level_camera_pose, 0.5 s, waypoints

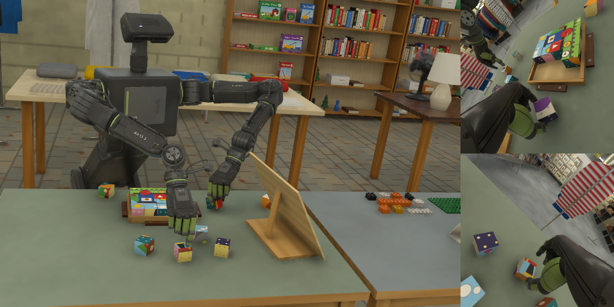R -55 671 1208, -1 100 -1, 39 -1 -92, 33, tips 15 14 125, 15 80 125, 7 43 74, -10 40 66, -21 39 59. L 32 706 1541, 4 100 -2, 59 0 81, 23, tips 15 -20 124, 15 -72 125, 6 -43 70, -10 -41 63, -22 -40 57. Base. Camera 742, 4 33 94, 99 -11 0
R486668552499600499539499408033t500500500i500500500m500500500r500500500l500500500 L508676635504600498559500581023t500500500i500500500m500500500r500500500l500500500 B500500500

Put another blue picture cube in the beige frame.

R486668552500600499538500408033t500499500l499500499 L508675635532592477559499580008t500497500i500504499m500500501
